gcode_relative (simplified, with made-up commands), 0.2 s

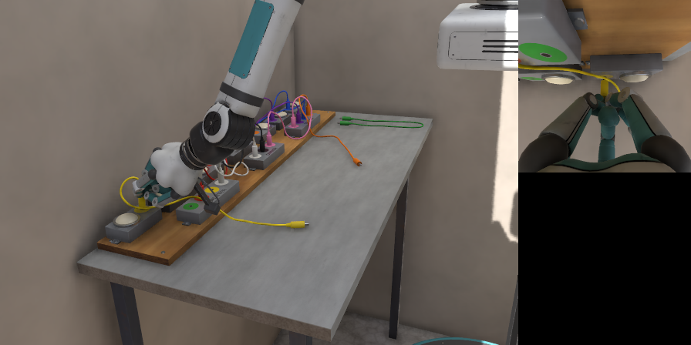R 667 384 78, 79 0 -61, 51 56 65, 20, tips 0 21 113, -6 6 129, 2 10 145, 15 -16 86, -11 0 145. Base. Camera 78 1074 473, 41 -83 -38, -91 -42 -5

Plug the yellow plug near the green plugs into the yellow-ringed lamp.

G91 G1 X-0.4 Y-0.3 Z-2.9 A0.0 B0.0 C0.0 S19.7
